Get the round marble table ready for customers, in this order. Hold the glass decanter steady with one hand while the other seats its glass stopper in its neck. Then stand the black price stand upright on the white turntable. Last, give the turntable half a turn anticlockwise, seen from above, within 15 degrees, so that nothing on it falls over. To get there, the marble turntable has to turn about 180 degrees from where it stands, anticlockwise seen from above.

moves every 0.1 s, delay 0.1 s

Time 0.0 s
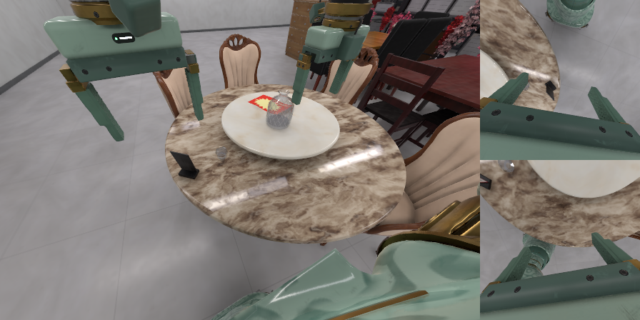C547 R545547344501600500589500545110e596487294 L468541306500600500411500455110e414498259

hold
R500502500 L500502500
R500508500e499507501 L500508500e499505501
R499516500e499515502 L499516501e498511502
R499523501e500522503 L499522501499500500500e496517504
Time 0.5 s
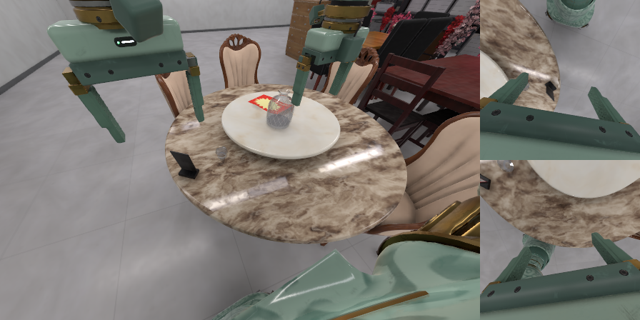C547 R545548344501600499589499545110e596486294 L469542305500600500410500455110e414497259

R499526502499500500500e501524505 L499526501e495521505
R500526500e502525505 L500526500e494522506
R500522499e502523503 L500522500e495520505
R500519499e502523502 L500520499e495519505
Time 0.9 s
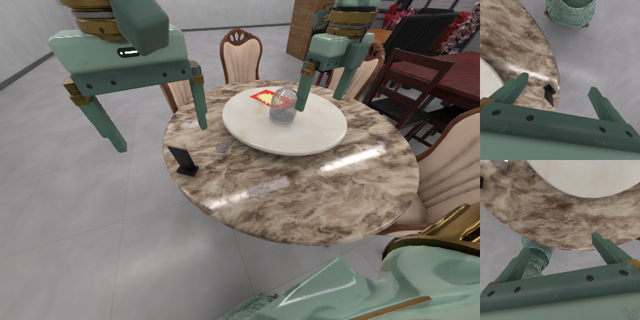C547 R547550340501600498589500545110e599486291 L470543302500600500410500455110e415496256

R501521499e503525503 L500521499e495521506
R501520500e504526503 L500520500e495520506
R500521500e504527505 L500521499e495521506
R500519499e504527505 L501520498e495520506
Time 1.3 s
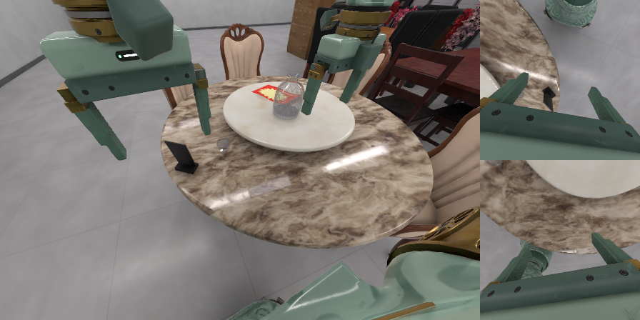C547 R549549336501600499589500545110e603487288 L472543298500600500411500455110e415495255

R500519498e506529505 L501519498e495519506
R501517498e508532506 L501516498e496517505
R501512498501500500500e508533507 L500511498e497515504
R501504498e507522505 L501505498501500500500e499507501
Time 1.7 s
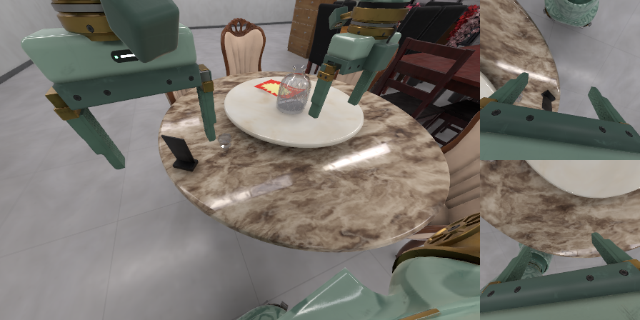C547 R551548331501600499589500545110e607490286 L475541293500600500410500455110e415494253

L501500498
hold
hold
hold
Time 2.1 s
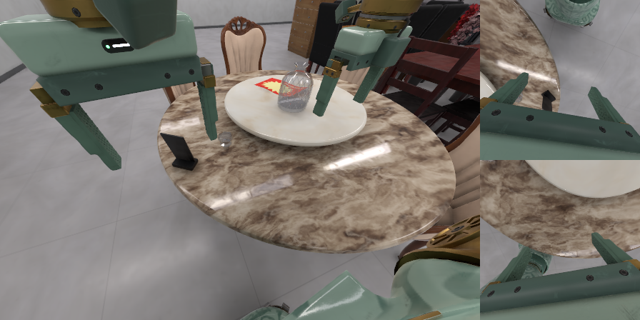C547 R552546330501600500589499545110e610494286 L476539291500600501410501456110e415493252

R501501503501499501500 L501501502499497500480
R502500506503498502500 L503501503499493500500
R503500513506497504500 L505502507498488500500
R504500520509495506500 L507503512497483500500
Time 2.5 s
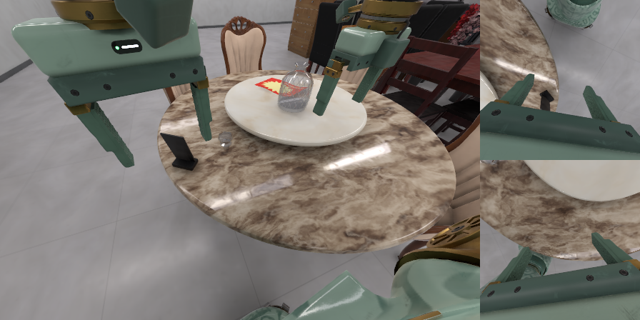C547 R553546332499600503588500547110e611495287 L476540292500600500414500449090e416494252

R507501527513493508500 L510504517496477500500
R508501533515491509500 L512506520496472500500
R508501536516491511500 L513508523497468500500
R508500538517491512500 L512510525498466501500
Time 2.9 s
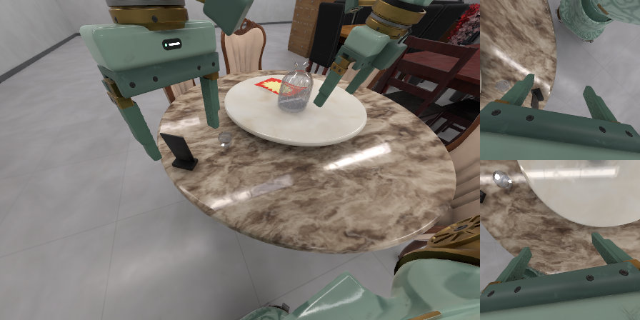C547 R555547344485597520583501556110e617507289 L480542300502600494437496423090e422495257

R508500538518491512500 L512510526499466501500
R508500537517492513500 L511512526500466502500
R507499537516493513500 L509514527502465503500
R507500536516493513500 L508515527503465503500
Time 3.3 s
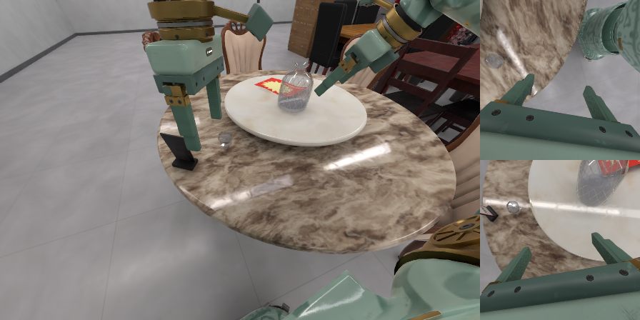C547 R558547360464585539575501567110e623531292 L485547311503600493483494402090e431499263

R507500534515494513500e495549507 L507516528505466502500
R506500533514495514500e492544506 L505518529507466502500
R506500532514497514500e490541505 L504519529509467502500
R506500531514497514500e486540507 L503520529511467501500
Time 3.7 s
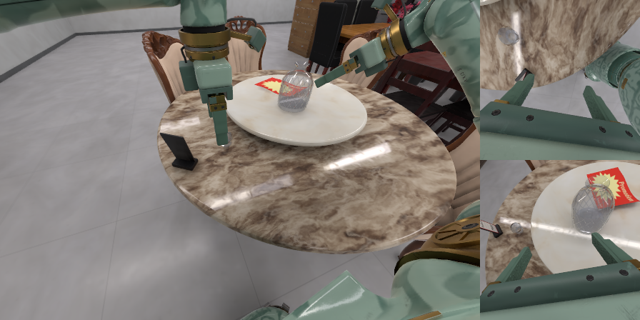C547 R561547374445567551568501573110e621550295 L488554323501600501533501406090e439505268

R506501529513498513500 L501522530513467499500
R505500528512499513500 L500523531515468497500
R505501526512500512500 L499524530517470495500
R505501525511501512500 L498524529518472494500
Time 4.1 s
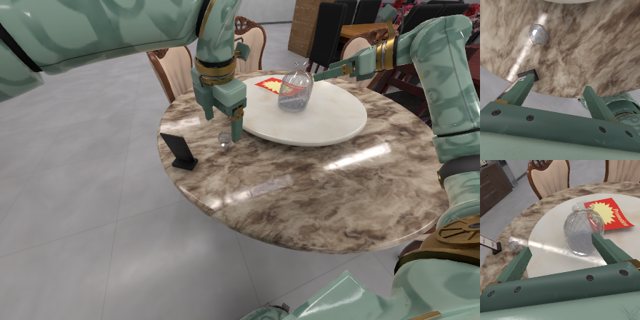C547 R564548387433545559566500575110e615566299 L488564336498598520572515433090e441511271

R505502524510502511500 L497525529519473491500e485524506
R505502522510502511500 L496525529520474488500
R504502520509503510500 L496524528520477486500
R504502518508504509500 L496522525520480486500
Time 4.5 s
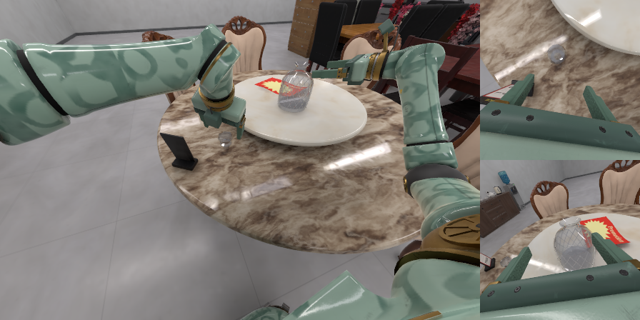C547 R566549397428524565567500574110e606576302 L487575348499590544594516470090e436520273

R504501514507503507500 L496518520517485487500
R503502510506502505500 L496515516514488489500
R501500507504502503500 L497510511510492492500
R501500504502502502500 L499505506506496495500
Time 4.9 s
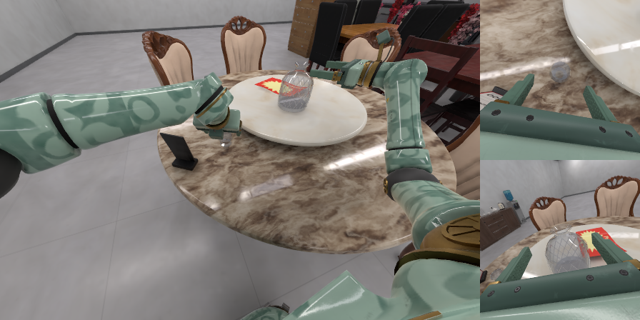C547 R567550403429511569570500572110e600582304 L486582356502578563600503493090e431530274

L500501502503498497500
hold
hold
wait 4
L499499499
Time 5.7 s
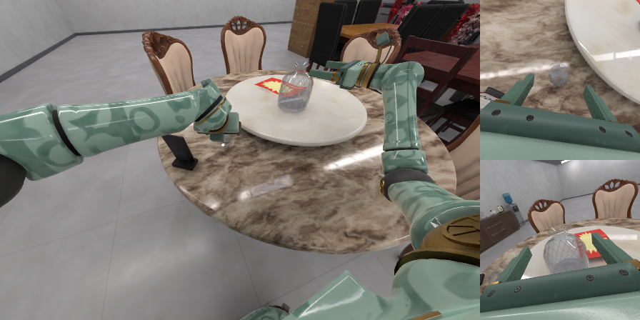C547 R567550404430510571571500571110e598583304 L486583357503575566600500496090e429533274

R500499499
hold
hold
R497500502 L501503502
R493501506 L501507505
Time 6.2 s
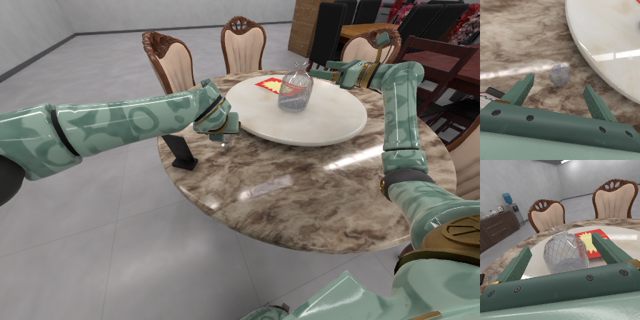C547 R567550404430510571571500571110e598583304 L485583357503575566600500496090e429533274

R487503512 L501515510
R482504517 L501521515
R478504520 L501525518
R477505520e477497516 L502524518
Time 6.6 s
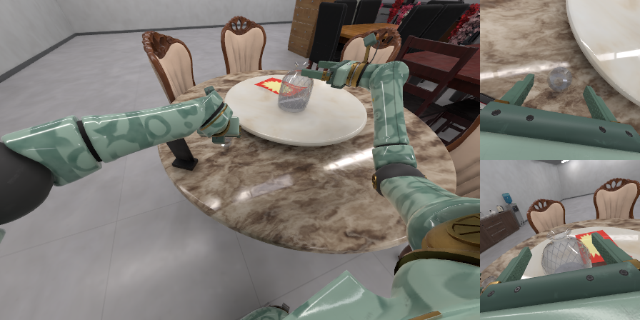C547 R561551409430510570571500571110e595582308 L486590363503575566600500496090e432538275

R481503517e480497514 L502520516
R486502513 L501515512
R491501509 L500510508
R495500505 L500505504
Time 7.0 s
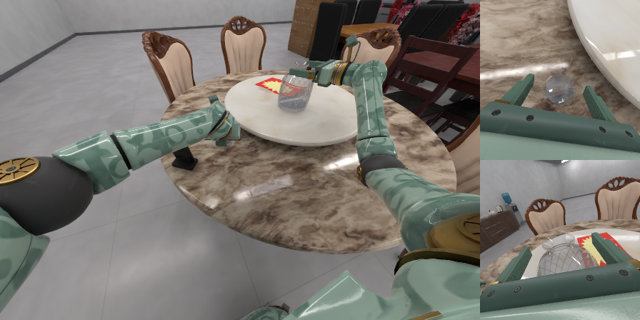C547 R553553417430510570571500571110e587581313 L486599369503576566600500496090e440545277

R498499501 L500501502501500500500
R500499499500500501500
R500499499
L500499499
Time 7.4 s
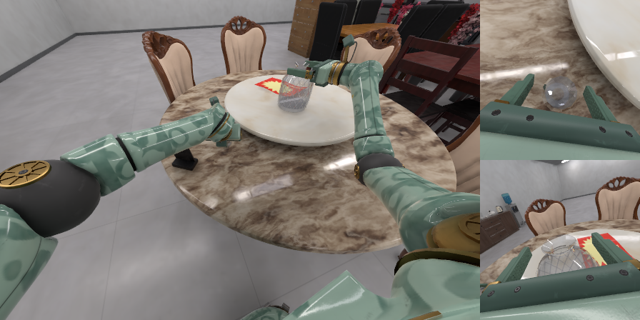C547 R553553417430509570571500571110e585580314 L486600370503575566600500496090e441546277

hold
Re512495497
Re524489494
R501499499e528485493
Re526483493
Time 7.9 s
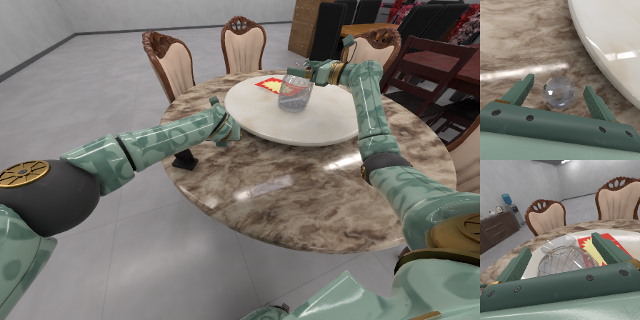C547 R552553418430509570571500571110e590578313 L486600370503575566600500496090e441546277

Re524482494
Re520483495
hold
hold
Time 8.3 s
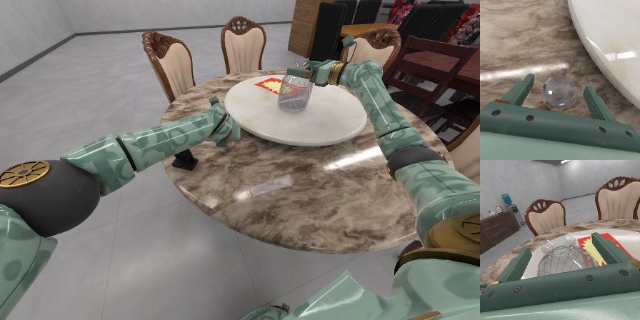C547 R552553418430509570571500571110e600571311 L486600370503575566600500496090e441546277

hold
hold
R501499499500500500460 L500499499500500500460
R501499499500500500460 L500499499500500500460
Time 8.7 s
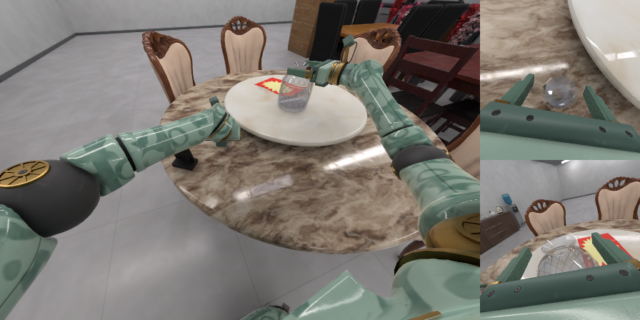C547 R552553417429509570571500571110e601570311 L486600370503575566600500496090e441546277

R500499499501500500460 L500499500500500500460
R500499500501500500460 L500499500500500500490
R500499500500500500460 L500499499500500500490
R500499499500500500490 L500499499500500500490
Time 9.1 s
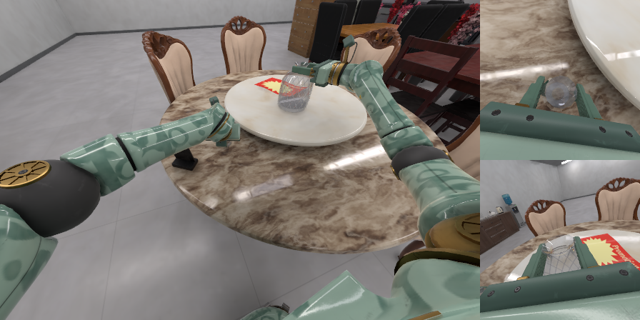C547 R553553418429509570571500571048e600570311 L486600370503575566600500496055e441546277

R500499499500500500490 L500498499
R500497499500500500490 L501494499
R500495499 L501487499
R500492499 L501477498501501500500
R499489495 L501469497
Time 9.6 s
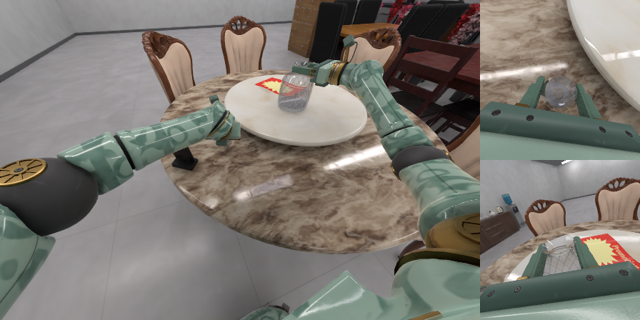C547 R552553417429509570571500571048e601570310 L486598369503575566600500496055e441545277

R496486487501498500500 L502466495500502500500
R493485477501496500500e515494490 L504469493500505500500
R490488466501493500500e521495484 L507476490500507500500
R486490456501491500500 L508482488500509500500
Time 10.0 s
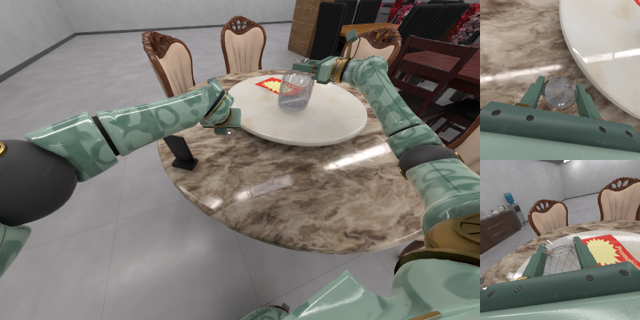C547 R551550413428509568569500573048e604568308 L487585368505575566600500492055e438538276

R484493448501489500500 L510488486500511500500
R482493442501488501500 L510489486500512500500
R481494440502488501500 L511489486500512500500
R481494440502488501500 L511488486500512500500
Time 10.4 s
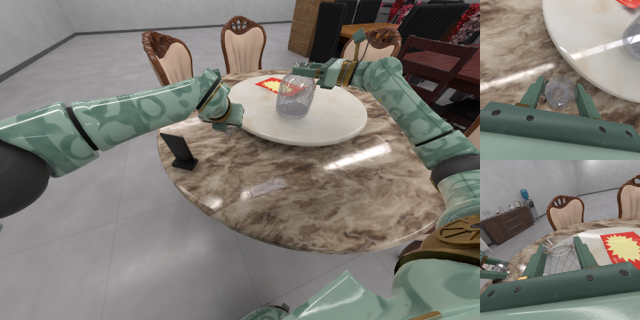C547 R545548393419510557558501582048e615567298 L491579363515575564597500478055e433535275

R481495440501488500500 L511487486500513500500
R481494440501488501500 L512485486500513500500
R481494440502487501500 L512483486500512500500
R482495441502487501500 L512481487500512500500
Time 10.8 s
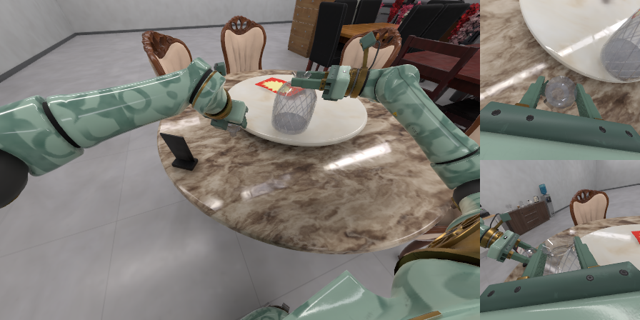C547 R537546368410510543543501590048e619572288 L496574358526575561592500460055e429533274

R482495441501488501500 L513480487500513500500
R482496441501489501500 L513479487500512499500
R484499444501489501500 L512477487500512499500
R486504452501490501500 L512478487500512500500
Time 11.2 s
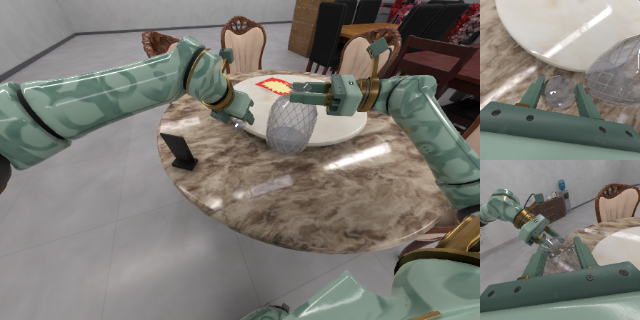C547 R529545344404509528528500596048e620578280 L502567353537575555583500445055e428530274

R489513464501492501500 L512480487500512500500
R493522475501494501500 L512481487500512500500
R497531486 L511483486500512500500
R499535494 L512485486500511500500
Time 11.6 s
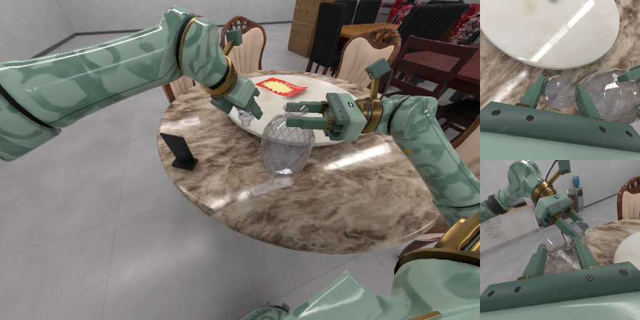C547 R524551328402508517517500599048e618585272 L507558348546575548572500431055e429527273

R500534498 L515488484500510500500
R500528499 L518491483500508500500
R500519499 L523494480500505500500
R500512499 L526497479
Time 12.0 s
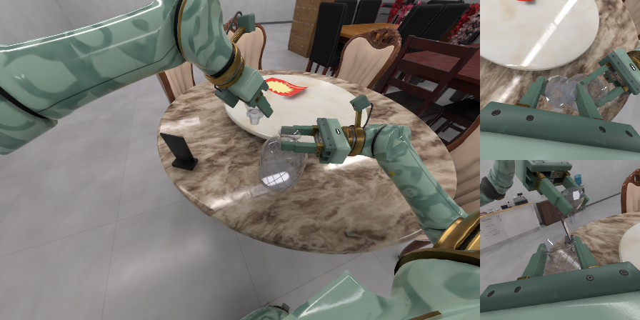C547 R524566327402508516516499599048e613593264 L513553342552575541562500421055e430525273

R501506498 L529499478501501500500
R501503499 L529500478
R500501499 L526501480
R500502499 L521501484
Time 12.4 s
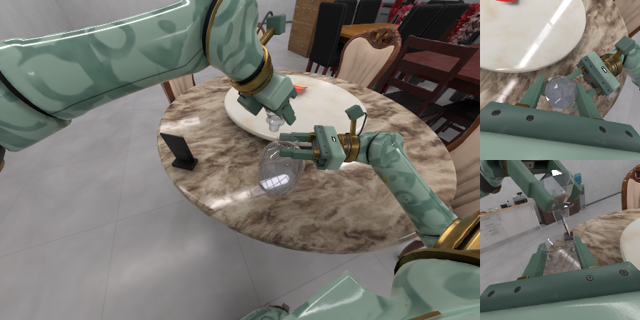C547 R524570327402508516516500599048e612595262 L525553333553575540560501420055e435523274

R500503499 L514500489
L508499493
L504499497
hold
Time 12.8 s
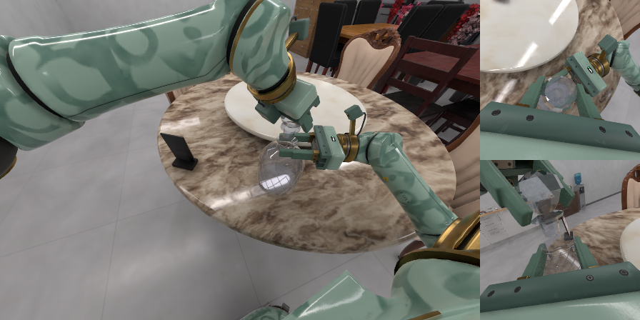C547 R524570327402508516516500599048e612595262 L531554329553575540560500420055e438522274

hold
L500500501
L500503502
L500507503
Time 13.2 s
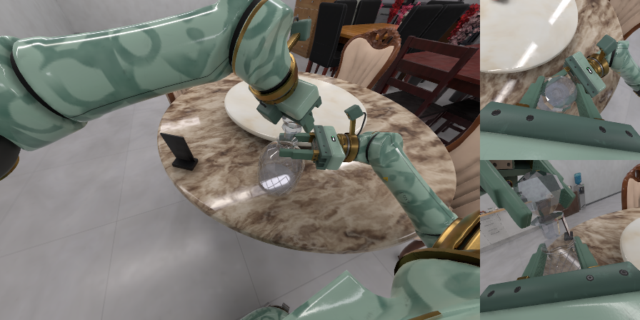C547 R524570327402508516516500599048e612595262 L532554329553575540560500420055e438522274

L500510503
L500512502
L500513501
L500512500
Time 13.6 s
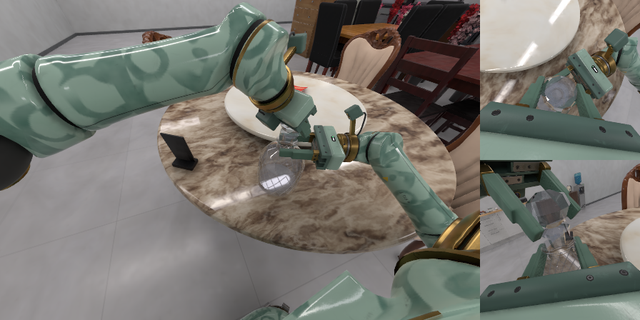C547 R524570327402508516516500599048e612595262 L532559330553575540560500420055e438525275

L500511499
L500511499
L500510500
L500510500
